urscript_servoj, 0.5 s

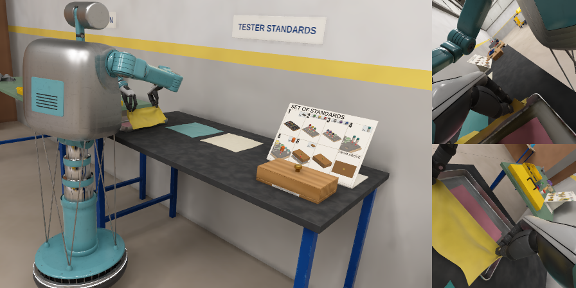R joints 77 22 -71 70 79 -71 -36, 570 -91 117, 6 -22 -97, 23 95 -20, 0, tips 16 41 125, 17 55 125, 2 47 125. L joints 69 26 -78 101 96 -54 -40, 375 -45 118, -5 -20 -98, 22 95 -20, 0, tips 15 -37 125, 22 -49 125, 2 -48 126. Torso joints 350. Base. Camera -1222 -1170 548, 89 33 -30, 37 -93 8
servoj([1.3378, 0.3808, -1.2331, 1.2270, 1.3763, -1.2311, -0.6276]) # right
rq_move(255) # right
set_thumb([0.016, 0.041, 0.125]) # right
set_index([0.017, 0.055, 0.125]) # right
set_middle([0.002, 0.047, 0.125]) # right
servoj([1.2123, 0.4479, -1.3690, 1.7582, 1.6835, -0.9366, -0.7019]) # left
rq_move(255) # left
set_thumb([0.015, -0.037, 0.125]) # left
set_index([0.022, -0.049, 0.125]) # left
set_middle([0.002, -0.048, 0.126]) # left
set_torso([0.350])
set_base([0.000, 0.000, 0.0000])

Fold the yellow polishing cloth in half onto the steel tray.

servoj([1.3224, 0.2717, -1.2483, 1.1024, 1.3439, -1.1864, -0.6474]) # right
set_thumb([0.018, 0.068, 0.112]) # right
set_index([0.019, 0.038, 0.118]) # right
set_middle([0.005, 0.040, 0.120]) # right
servoj([1.1609, 0.5213, -1.3515, 1.7455, 1.7205, -0.9481, -0.8152]) # left
rq_move(254) # left
set_thumb([0.018, -0.066, 0.112]) # left
set_index([0.019, -0.031, 0.116]) # left
set_middle([0.005, -0.039, 0.121]) # left
